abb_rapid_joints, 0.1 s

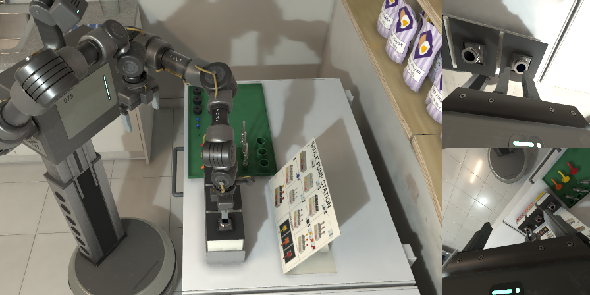R joints 136 -4 -88 112 -67 42 -145, 314 47 542, 0 0 -100, 0 100 0, 110. L joints 94 4 -114 69 -69 12 15, 595 81 236, 1 0 -100, 62 -79 0, 26. Torso joints 936. Base. Camera 1050 -587 1434, -39 55 -74, 82 58 0
T_ROB_R: MoveAbsJ [136.5,-3.8,-87.7,111.9,-67.3,41.6,-144.6], vmax, fine, tool0;
T_ROB_R: g_MoveTo 110.0;
T_ROB_L: MoveAbsJ [94.1,3.6,-114.3,69.3,-68.7,11.7,15.4], vmax, fine, tool0;
T_ROB_L: g_MoveTo 25.7;
Set_torso [936.5];
Set_base [0.0,0.0,0.0];

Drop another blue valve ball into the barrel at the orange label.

T_ROB_R: MoveAbsJ [136.6,-4.0,-87.7,111.5,-67.3,41.7,-144.8], vmax, fine, tool0;
T_ROB_L: MoveAbsJ [95.7,12.4,-112.2,84.8,-69.6,7.0,21.0], vmax, fine, tool0;
T_ROB_L: g_MoveTo 35.7;
Set_base [-0.1,0.0,0.0];
